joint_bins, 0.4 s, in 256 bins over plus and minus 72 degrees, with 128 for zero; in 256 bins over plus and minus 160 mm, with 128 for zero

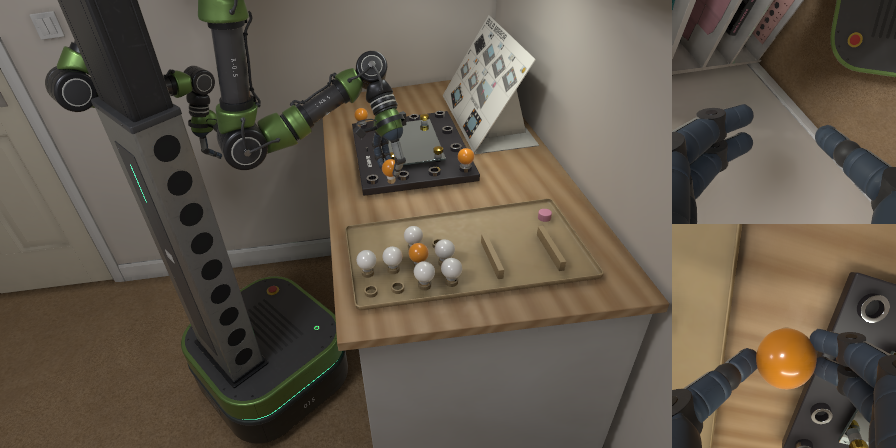R joints 19 -15 125 -42 -105 -106, 315 -381 925, -1 -1 -100, 30 95 -1, 37, tips 0 -27 146, 12 27 146, -12 28 147. L joints -1 -51 132 0 -97 1, 163 220 842, 39 0 -92, -92 0 -39, 46, tips 0 32 145, 12 -31 147, -12 -30 147. Torso joints 692. Base. Camera -439 -1171 1594, 46 65 -61, 75 -65 -12

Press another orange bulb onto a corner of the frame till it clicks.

102 124 128 130 133 128 46 128 128 128 128 128 128 128 128 128 128 128 128 128 128 128 92 128 128 128 128 128 128 128 128 128 128 128 128 128
